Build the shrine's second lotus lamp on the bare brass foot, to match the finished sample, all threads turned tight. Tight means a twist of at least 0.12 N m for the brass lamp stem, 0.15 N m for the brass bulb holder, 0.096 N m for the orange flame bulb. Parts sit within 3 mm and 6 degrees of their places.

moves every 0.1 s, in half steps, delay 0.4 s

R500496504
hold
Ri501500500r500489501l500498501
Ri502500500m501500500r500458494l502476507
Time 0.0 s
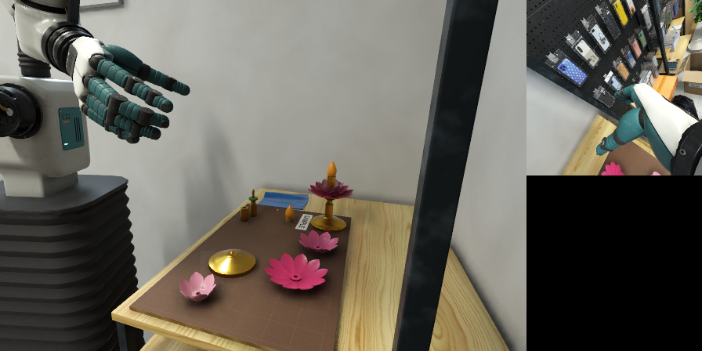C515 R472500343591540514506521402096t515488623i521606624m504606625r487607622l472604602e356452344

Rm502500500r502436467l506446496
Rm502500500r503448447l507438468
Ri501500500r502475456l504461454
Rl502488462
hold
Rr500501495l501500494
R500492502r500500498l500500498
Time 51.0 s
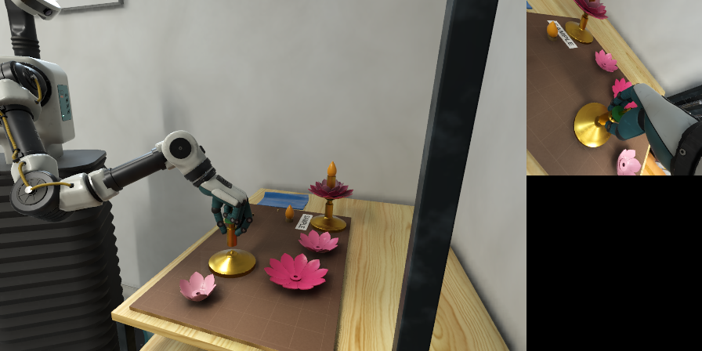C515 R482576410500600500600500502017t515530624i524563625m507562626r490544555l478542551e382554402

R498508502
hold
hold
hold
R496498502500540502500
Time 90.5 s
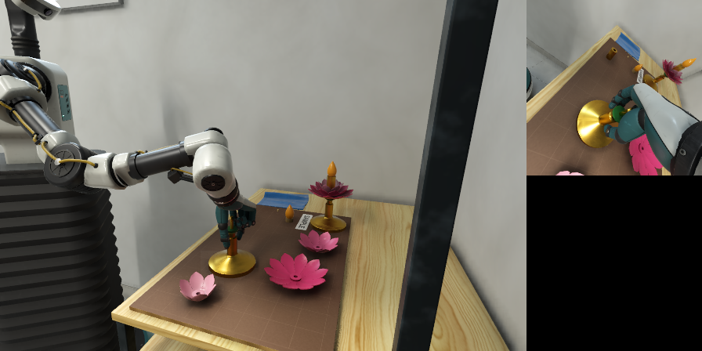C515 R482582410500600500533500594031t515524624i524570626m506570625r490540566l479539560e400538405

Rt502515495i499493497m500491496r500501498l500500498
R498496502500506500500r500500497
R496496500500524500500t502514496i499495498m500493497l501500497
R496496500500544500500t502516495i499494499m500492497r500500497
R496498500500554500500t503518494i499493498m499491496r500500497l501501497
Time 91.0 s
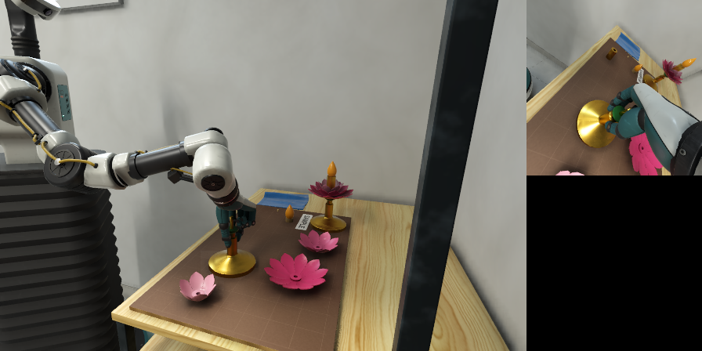C515 R482582410500600500533500594018t515530625i524563626m506564626r490540566l479539559e400538405

R498498502500558498500t505521492i498492497m499488495
R498498502500558498500t507522492i498491497m499486494r499500497l500500498
R498498502500552500500t508523492l500500498
R498498500500534500500t510524492m499485494r500501497l500500498
Rl500501498
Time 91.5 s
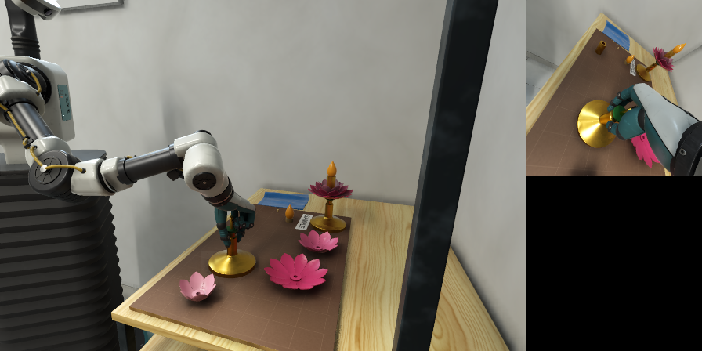C515 R482582410500600500562500578016t511531624i524561625m506564625r491540561l480540555e391544399

Rt512523492r500501498
R500498500i498493498m499485494r499501499l500501499
Rt512520493i498494498m499487494
R498496500t505510498i499497499m499493498
R498494500t499500500i500500499m499500500r501500500
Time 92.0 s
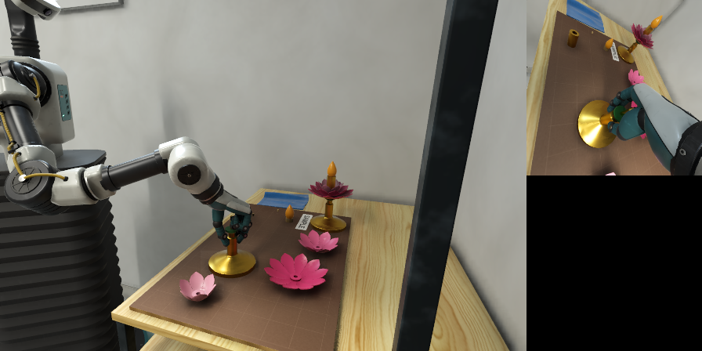C515 R482582410500600500579500561016t510532624i524560625m507565626r491541558l479540552e386547397

R498492500t498498500i500502500m500502500l500499500
R500490500t498496500i500504500m500504500
R498486500t500488499i500512500m500511499r500499502l500500502
R498482502t503487500i500515500m500511499r499499504l500500503
R496484502t504491500i499511500m500507499l500499503
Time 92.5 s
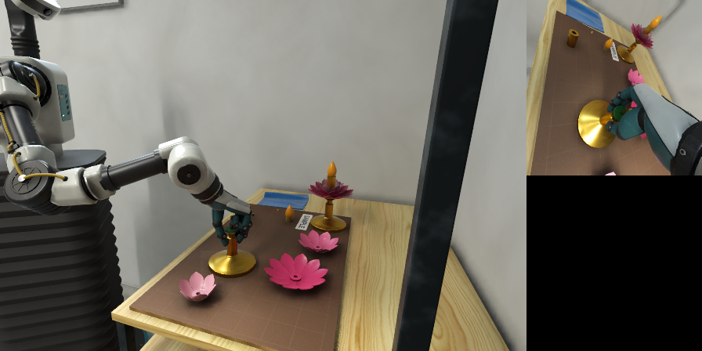C515 R482582410500600500579500561018t511530624i525562625m506566626r490541557l478541552e386547396

Ri499504500m500502500r500500506l501499505
R498494502t502499500
Rr500500504l501500504
Rt501500500m500499500l500500502
R496492502
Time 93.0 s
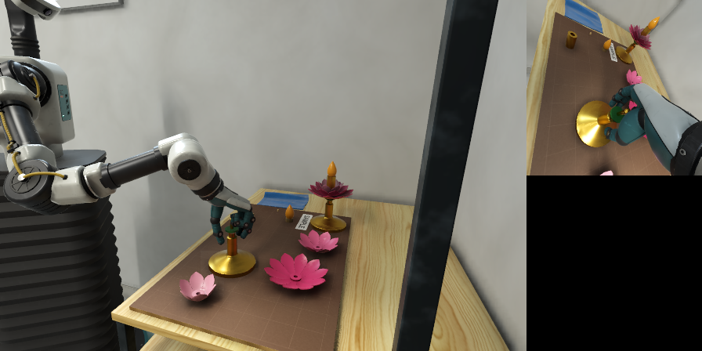C515 R482579410500600500580500561044t513517624i524577625m507577625r490540561l478540555e386546396

R496476502r500500501
R498454502498500500500
R500430504494498496500
R502416512490494492500
R511414530482488484500
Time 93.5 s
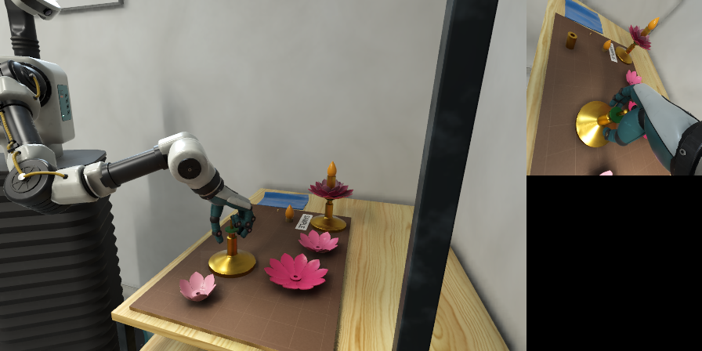C515 R482579410500600500580500561044t515517624i524577625m506576625r490540565l479539559e386546396

R523424548476484479500
R533454565471482477500
R542484575471482475500
R544514577473482475500
R540534571475482475500
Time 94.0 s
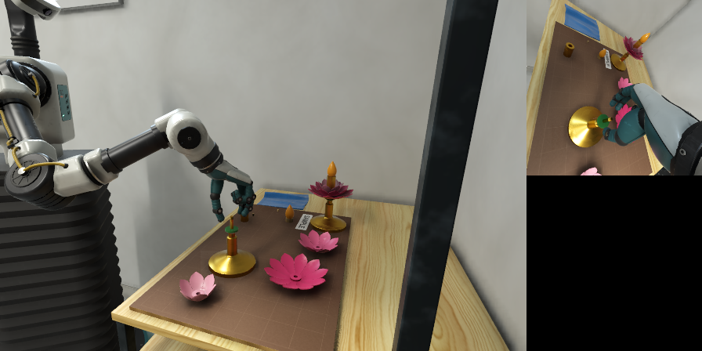C515 R485561414510599489575500566044t515517624i524577625m506576625r490540566l479539559e391544398

R527548553477486476500
R517552536484488480500
R504534516490494488500
R500512506
hold
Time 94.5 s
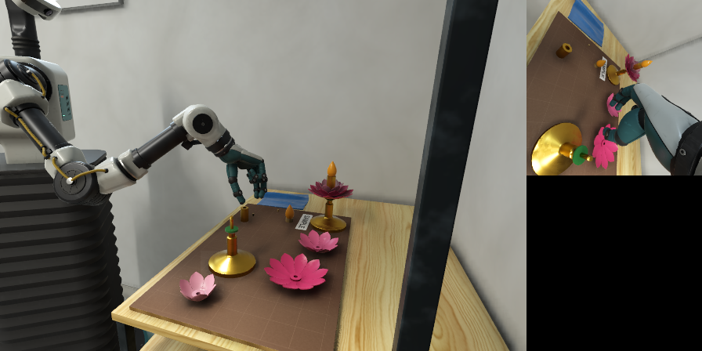C515 R495562429530592473566500575044t515517624i524577625m506576625r490540566l479539559e395553421

hold
hold
B502501498
B507504492
B515508483
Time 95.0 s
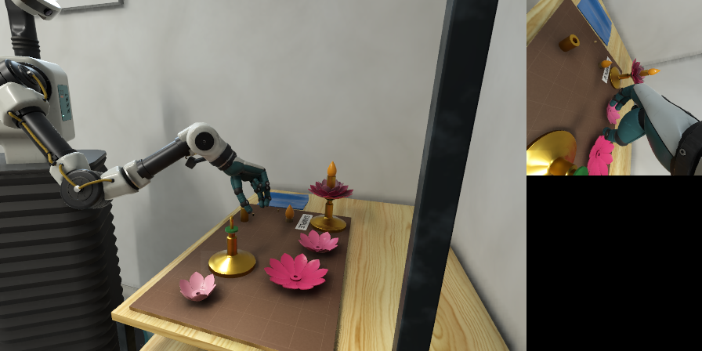C515 R497569432538587469563500578044t515517624i524577625m506576625r490540566l479539559e393556424

B523513474
B529516467
B535519461
B541521454
B546523449
B549525445
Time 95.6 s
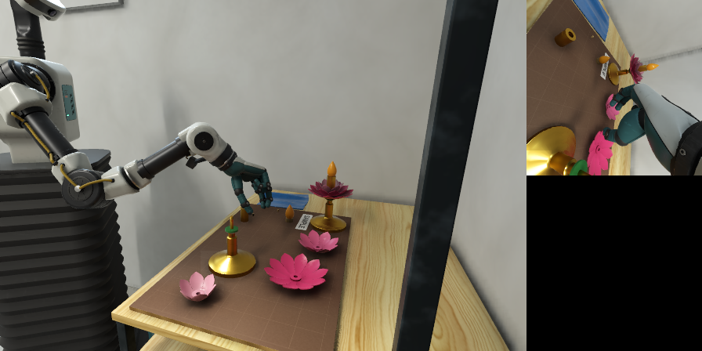C515 R499568428536587467567500574044t515517624i524577625m506576625r490540566l479539559e396556427

B550525445
B551526443
B549525445
B547524447
B544523451
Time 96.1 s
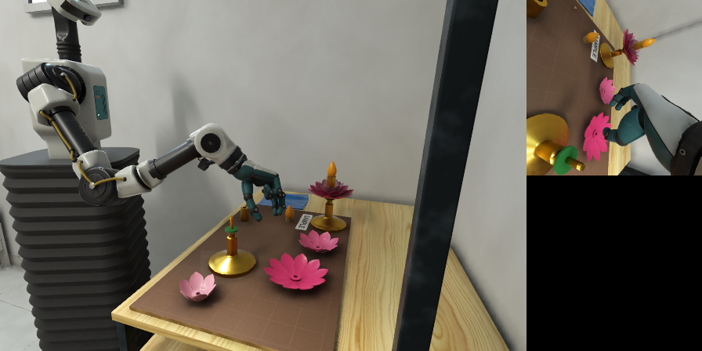C515 R506569415529587461579500561044t515517624i524577625m506576625r490540566l479539559e404556431

B540521455
B536518460
B529515467
B522512475
B514508484
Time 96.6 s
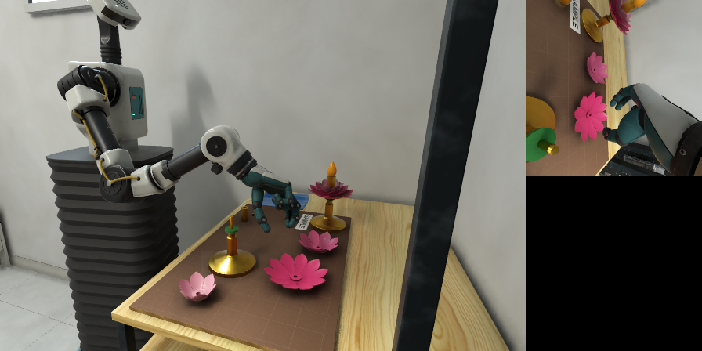C515 R510569399521587456589500545044t515517624i524577625m506576625r490540566l479539559e413556435

B507504492
hold
hold
hold
hold
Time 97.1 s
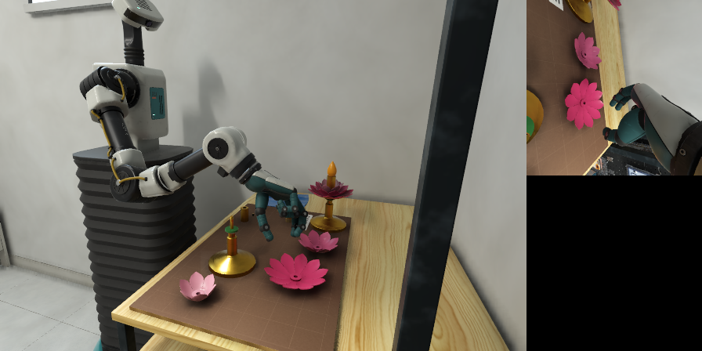C515 R512569391517587455593500536044t515517624i524577625m506576625r490540566l479539559e416556436

R512500498t500496500i500504500m500504500
R520502492500502500500t500484500i500516500m500516500
R528512485500504500500t501474500i500527500m500528500
R534522481500506500500t501475499i500524499m500525500
R540532479500508500500
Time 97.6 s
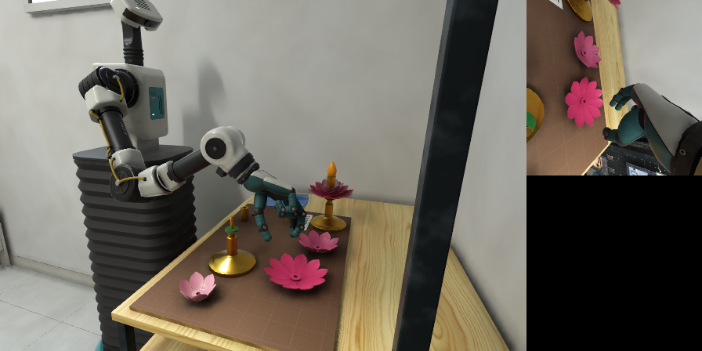C515 R511569391517587455593500536044t515517624i524577625m506576625r490540566l479539559e418556436

R540538479498508498500
R534540483498506498500
R524534489498504498500
R512518496
R502506500
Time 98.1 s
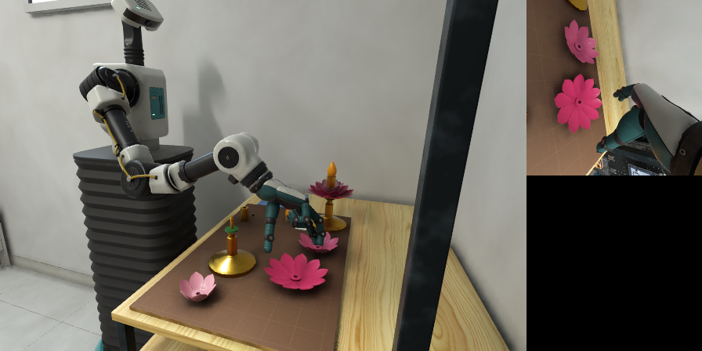C515 R519575387515588454595501532096t515489623i524605624m507606625r490540566l479539559e426552439

hold
R498496502500500500500
hold
hold
R498510502
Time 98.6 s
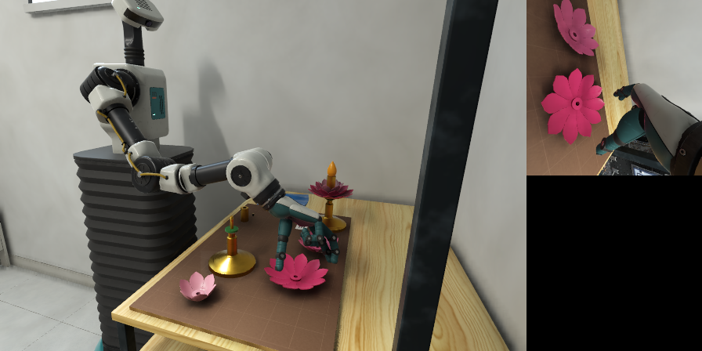C515 R524581384514587453596500529096t515488623i524606624m507606625r490540566l479539559e429550440

R498528502
R498546502
R498552502
R498542504
R498528504
R498510502
